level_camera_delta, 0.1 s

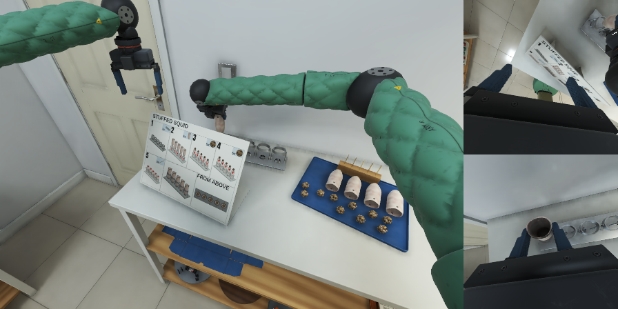R -56 441 809, 22 76 61, 94 0 -34, 44. L -295 262 653, 0 100 0, 100 0 0, 110. Base. Camera 637, 0 63 77, 100 0 0

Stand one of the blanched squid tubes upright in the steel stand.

R500505499500500500490 L500500500500500500500 B500500500
